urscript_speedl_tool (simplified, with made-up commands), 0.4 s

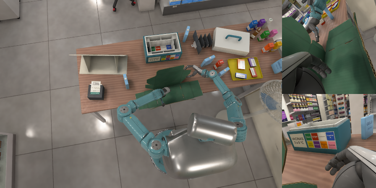R 397 1454 640, -77 61 -18, -25 -3 97, 50, tips 15 14 125, 21 79 126, 4 79 126. L 199 1447 442, 0 100 0, -73 0 -68, 69, tips 15 -5 124, 21 -89 126, 4 -89 125. Base. Camera 2278, 0 96 30, 100 0 0

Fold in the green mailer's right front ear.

right: speedl(in_tool([0.000, 0.000, 0.000, 0.00, 0.00, 0.00]), a=5)
right: rq_move(123)
right: set_thumb([0.000, 0.000, 0.000])
right: set_index([0.000, 0.000, 0.000])
right: set_middle([0.000, 0.000, 0.000])
left: speedl(in_tool([0.001, 0.000, 0.073, 0.00, 0.00, 0.00]), a=5)
left: rq_move(70)
left: set_thumb([0.000, 0.000, 0.000])
left: set_index([0.000, 0.000, 0.000])
left: set_middle([0.000, 0.000, 0.000])
set_base([0.000, 0.000, 0.000])
